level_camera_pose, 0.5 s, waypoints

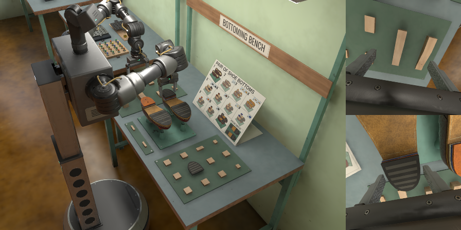R -27 1158 1529, 0 100 0, -87 0 -49, 79. L -206 1123 1665, 0 100 0, -87 0 -49, 108. Base. Camera 1315, 0 66 75, 100 0 0
R493789632500600500413500451079 L449781666500600500413500451108 B500500500

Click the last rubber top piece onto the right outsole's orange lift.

R501782623500600501413501451079
